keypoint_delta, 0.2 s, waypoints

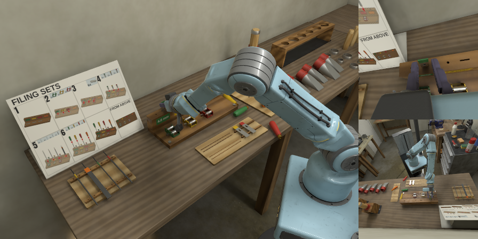R -70 692 940, -57 50 65, 76 1 65, 25. Camera 819, -1 63 77, 100 1 0

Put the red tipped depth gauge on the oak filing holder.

R517488490500509493507509498
